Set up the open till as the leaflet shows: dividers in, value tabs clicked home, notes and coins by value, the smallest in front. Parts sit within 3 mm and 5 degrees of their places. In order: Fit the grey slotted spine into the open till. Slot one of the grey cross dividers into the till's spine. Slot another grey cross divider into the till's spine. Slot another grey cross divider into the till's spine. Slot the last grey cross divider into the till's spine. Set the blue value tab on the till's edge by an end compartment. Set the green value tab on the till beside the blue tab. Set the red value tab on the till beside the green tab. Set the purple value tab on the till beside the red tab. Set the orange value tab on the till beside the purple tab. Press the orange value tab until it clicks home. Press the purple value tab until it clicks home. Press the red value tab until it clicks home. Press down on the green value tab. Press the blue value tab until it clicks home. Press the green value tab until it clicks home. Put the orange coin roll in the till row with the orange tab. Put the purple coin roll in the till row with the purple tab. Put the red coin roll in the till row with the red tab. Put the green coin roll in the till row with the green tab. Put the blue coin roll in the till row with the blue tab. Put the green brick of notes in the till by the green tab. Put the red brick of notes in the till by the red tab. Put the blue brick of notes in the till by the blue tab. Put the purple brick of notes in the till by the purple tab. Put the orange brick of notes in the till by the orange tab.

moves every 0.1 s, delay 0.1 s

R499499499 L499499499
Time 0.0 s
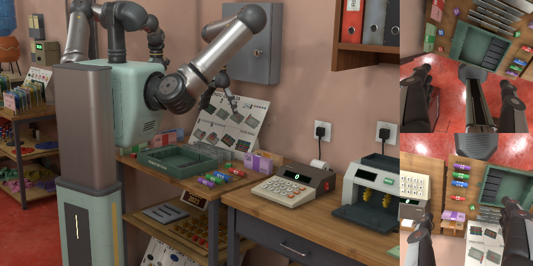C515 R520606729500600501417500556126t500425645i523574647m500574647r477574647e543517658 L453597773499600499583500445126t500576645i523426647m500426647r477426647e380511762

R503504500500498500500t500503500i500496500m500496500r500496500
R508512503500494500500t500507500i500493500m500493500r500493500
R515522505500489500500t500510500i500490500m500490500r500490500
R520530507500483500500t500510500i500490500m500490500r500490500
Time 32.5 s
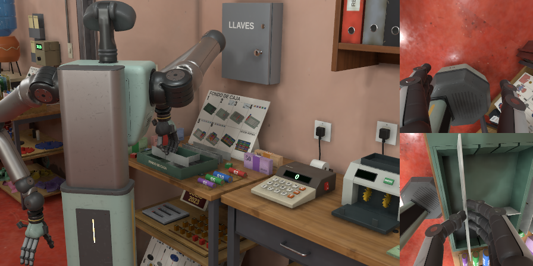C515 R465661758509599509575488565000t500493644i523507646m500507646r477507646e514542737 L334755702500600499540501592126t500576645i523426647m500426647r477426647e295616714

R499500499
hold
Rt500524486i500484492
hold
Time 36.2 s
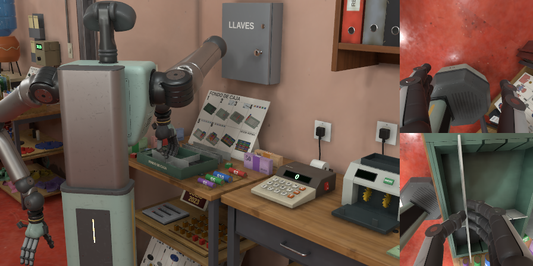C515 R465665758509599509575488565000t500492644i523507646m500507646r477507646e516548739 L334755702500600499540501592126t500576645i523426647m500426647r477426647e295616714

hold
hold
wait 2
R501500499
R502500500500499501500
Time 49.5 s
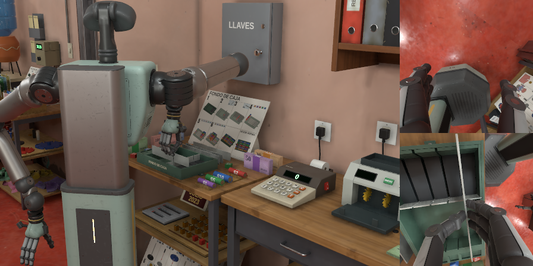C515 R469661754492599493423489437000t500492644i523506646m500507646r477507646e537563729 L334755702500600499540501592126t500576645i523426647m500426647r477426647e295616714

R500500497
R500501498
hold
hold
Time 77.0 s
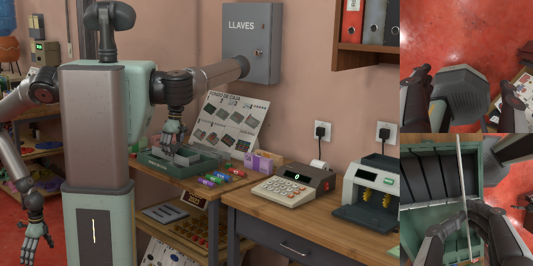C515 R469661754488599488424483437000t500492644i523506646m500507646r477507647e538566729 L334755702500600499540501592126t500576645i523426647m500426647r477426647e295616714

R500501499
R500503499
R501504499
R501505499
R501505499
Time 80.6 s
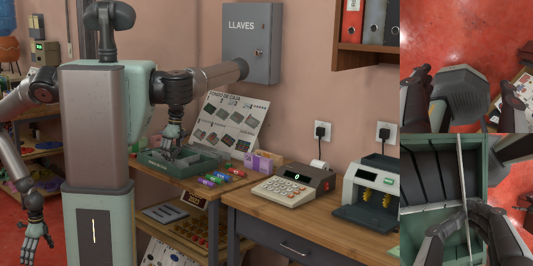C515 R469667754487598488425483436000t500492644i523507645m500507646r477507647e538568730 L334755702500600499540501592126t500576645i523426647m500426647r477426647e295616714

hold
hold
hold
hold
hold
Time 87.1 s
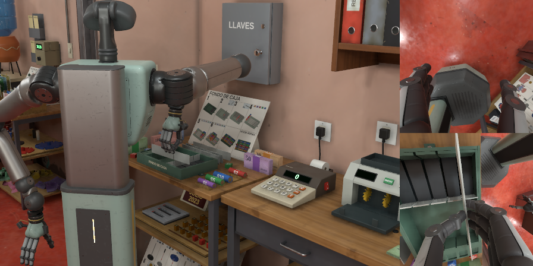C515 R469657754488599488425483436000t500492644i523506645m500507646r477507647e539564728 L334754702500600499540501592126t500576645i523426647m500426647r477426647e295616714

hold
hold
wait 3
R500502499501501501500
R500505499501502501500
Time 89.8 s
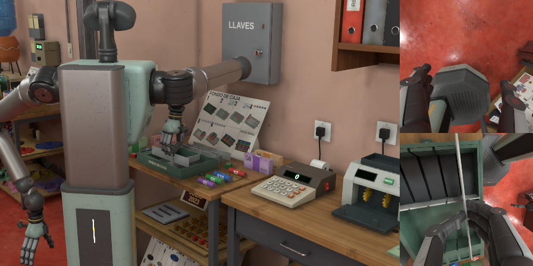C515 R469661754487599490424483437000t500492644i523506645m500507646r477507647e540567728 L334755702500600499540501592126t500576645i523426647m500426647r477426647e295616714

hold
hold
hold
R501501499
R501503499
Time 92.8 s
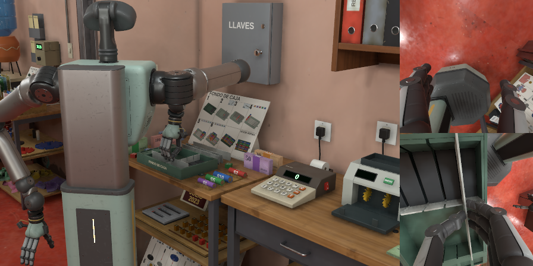C515 R469667754487599490424484438000t500492644i523506645m500507646r477507647e539570729 L334755702500600499540501592126t500576645i523426647m500426647r477426647e295616714

R501501497
R501502499
R501502499
hold
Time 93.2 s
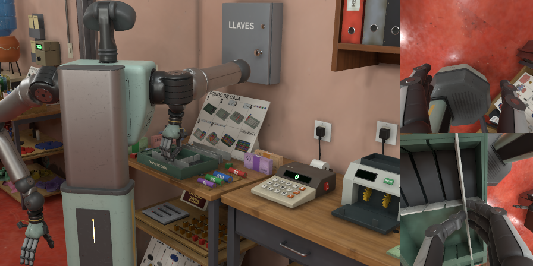C515 R469667754487599490424483437000t500492644i523506645m500507646r477507647e539570729 L334755702500600499540501592126t500576645i523426647m500426647r477426647e295616714

hold
R501503499
R501505499
R501499499
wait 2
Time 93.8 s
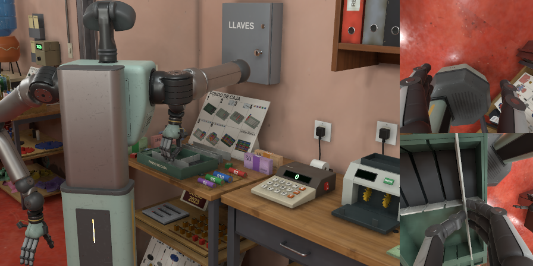C515 R469667754487599490424483438000t500492644i523506645m500507646r477507647e539570729 L334755702500600499540501592126t500576645i523426647m500426647r477426647e295616714

hold
hold
hold
R499500498
R497500497
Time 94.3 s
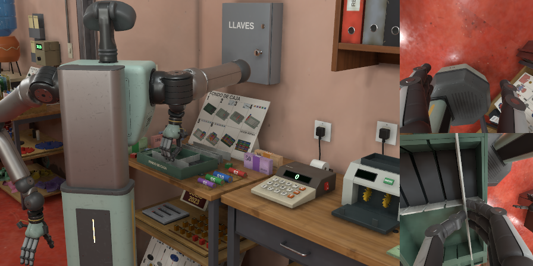C515 R469666754487599490424483437000t500492644i523506645m500507646r477507647e539570729 L334754702500600499540501592126t500576645i523426647m500426647r477426647e295616714

hold
R499501496
R501501497
R503501498
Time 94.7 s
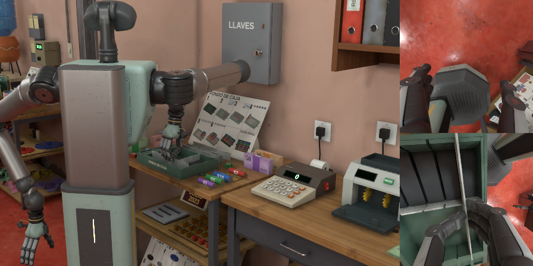C515 R469666754487599490424484438000t500492644i523506645m500507646r477507647e539570729 L334754702500600499540501592126t500576645i523426647m500426647r477426647e295616714

R504501500
R505501501
R504501502
R502501502
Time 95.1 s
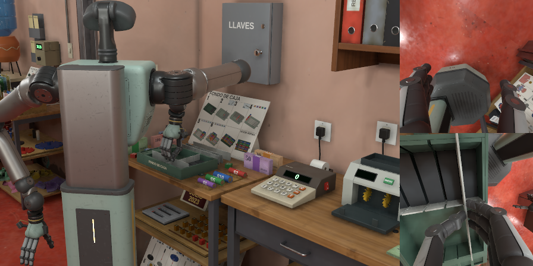C515 R469666754486599490424483437000t500492644i523506645m500507646r477507647e539570728 L333755702500600499540501592126t500576645i523426647m500426647r477426647e295616714

R501502500
R500502499
R500502498
hold
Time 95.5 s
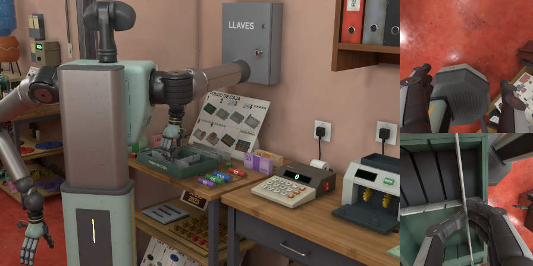C515 R469667754487599490424483437000t500492644i523506645m500507646r477507647e539570729 L334755702500600499540501592126t500576645i523426647m500426647r477426647e295616714

hold
R501503498
R501505498
R501506499
R501499499
hold
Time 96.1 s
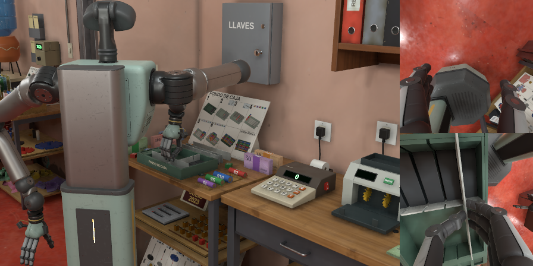C515 R469667754487599490424483438000t500492644i523506644m500507646r477507647e539571729 L334755702500600499540501592126t500576645i523426647m500426647r477426647e295616714

hold
hold
hold
hold
R503500500
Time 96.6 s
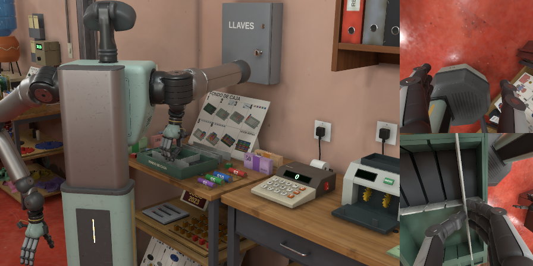C515 R469666754487599490424483437000t500492644i523506645m500507646r477507647e539570729 L334754702500600499540501592126t500576645i523426647m500426647r477426647e295616714

R504500500
R504501501
R503501501
R501501500
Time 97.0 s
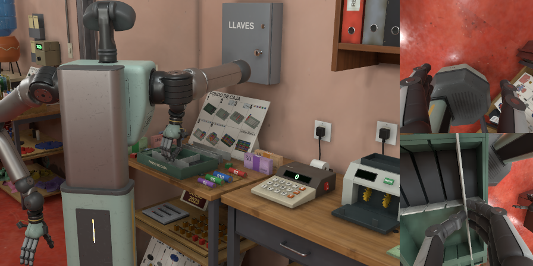C515 R469667755486599490424483437000t500493644i523507645m500507646r477508647e539571728 L333755702500600499540501592126t500576645i523426647m500426647r477426647e295616714

R498501499
R497501497
R496501495
R497501495i500484492r500485492
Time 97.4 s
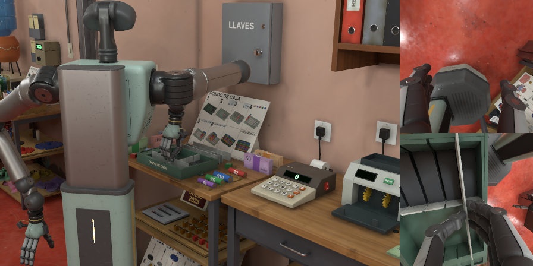C515 R469667754487599490424483438000t500492644i523506645m500507646r477507647e539571729 L334755702500600499540501592126t500576645i523426647m500426647r477426647e295616714

R499501495
R500502497
R501502499
R501502499
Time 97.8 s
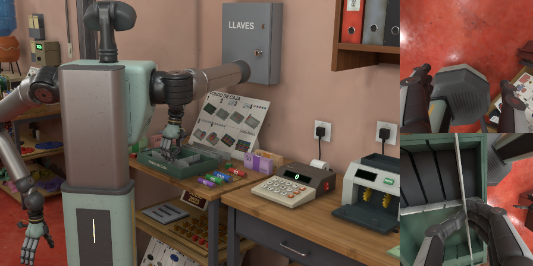C515 R469667754487599490424484438000t500492644i523506645m500507646r477507647e539571729 L334755702500600499540501592126t500576645i523426647m500426647r477426647e295616714

R501502499
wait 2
R501503499
R501506499
R501508499
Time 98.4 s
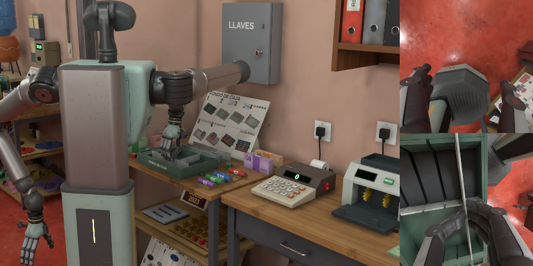C515 R469667754487599490424483437000t500492644i523506645m500507646r477507647e539571729 L334755702500600499540501592126t500576645i523426647m500426647r477426647e295616714

R501499499
Rt500525485i500487496m500487494
hold
hold
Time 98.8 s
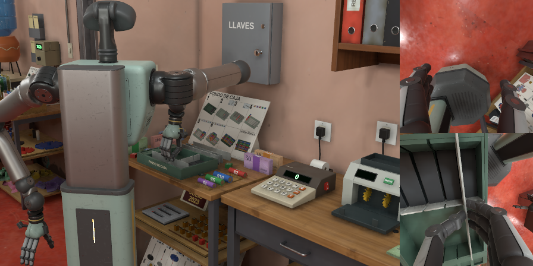C515 R469666754487599489424483437000t500492644i523506645m500507646r477507647e539571729 L334755702500600499540501592126t500576645i523426647m500426647r477426647e295616714

hold
hold
R501496498i500486494r500485493
R501491498
R500488499
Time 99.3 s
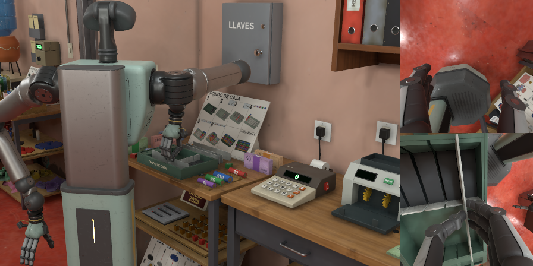C515 R469666754487599490424483437000t500492644i523506646m500507646r477507647e539570729 L334755702500600499540501592126t500576645i523426647m500426647r477426647e295616714

R500487499
R501487499i500485492e499490499
R501488499e499487499
R500488499e500487499
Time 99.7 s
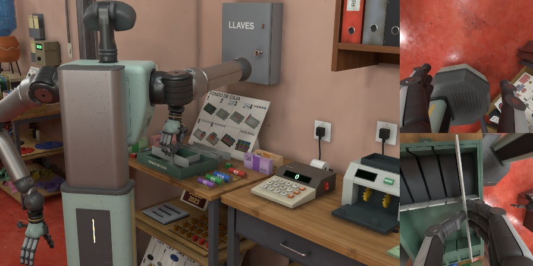C515 R469661754487599490424483437000t500492644i523506646m500507646r477507647e540567728 L334755702500600499540501592126t500576645i523426647m500426647r477426647e295616714

R500489498e499488499
R501494499e498492500
R501498499
hold
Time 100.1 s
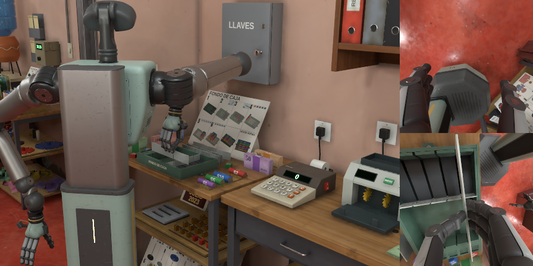C515 R469657754487599490424483437000t500492644i523506646m500507646r477507647e540562727 L334755702500600499540501592126t500576645i523426647m500426647r477426647e295616714

hold
hold
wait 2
R500502500500500499500i500484492r500486494
R500505500499500499500
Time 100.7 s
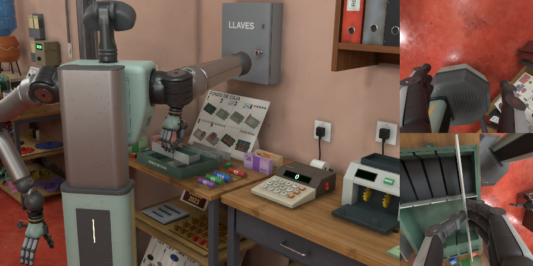C515 R469657754487599490424483437000t500492644i523506646m500507646r477507647e540562727 L334755702500600499540501592126t500576645i523426647m500426647r477426647e295616714

R500506499499500499500
R500505498
R501503500
R502501502
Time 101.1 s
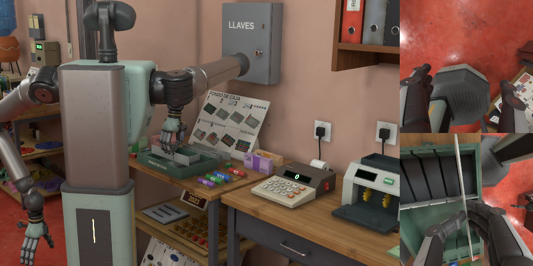C515 R469659754488599489424484438000t500492644i523506646m500507646r477508647e538563729 L334755702500600499540501592126t500576645i523426647m500426647r477426647e295616714

R503500501t500524486i500483491r500486493
R503500498
R501500496
R498501496
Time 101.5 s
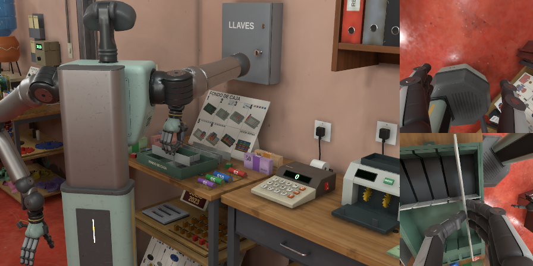C515 R470660755488599489424484438000t500492644i523506646m500507646r477508647e538564728 L334755702500600499540501592126t500576645i523426647m500426647r477426647e295616714

R497501497
R497501498
R499500500
R501500501
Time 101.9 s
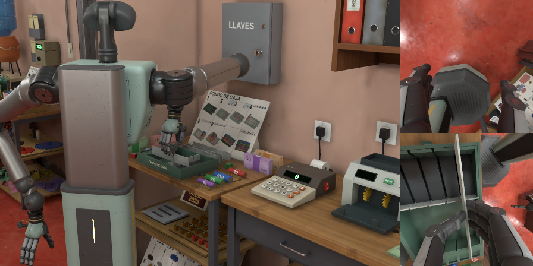C515 R469660754488599489423484438000t500492644i523506646m500507646r477507647e538564729 L334755702500600499540501592126t500576645i523426647m500426647r477426647e295616714

R503500502
R504500502
R503500499i500482490
R501500497500500500500
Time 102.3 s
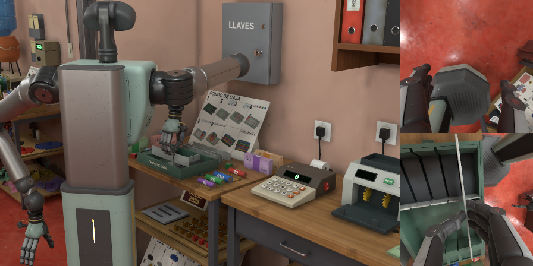C515 R469661755488599489424484438000t500492644i523506646m500507646r477507647e538564729 L334755702500600499540501592126t500576645i523426647m500426647r477426647e295616714

R500501497
hold
R500500499
hold
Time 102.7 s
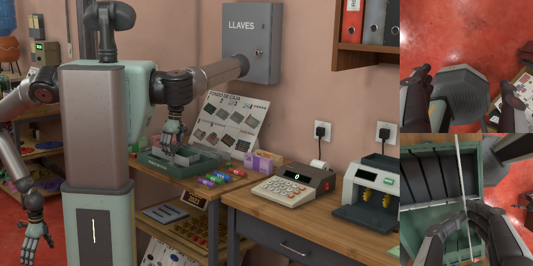C515 R469661754488599489423484438000t500492644i523506646m500507646r477507647e538565729 L334755702500600499540501592126t500576645i523426647m500426647r477426647e295616714

hold
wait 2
R500500499
R500503499
R501505499i500481489m500488494r500487494
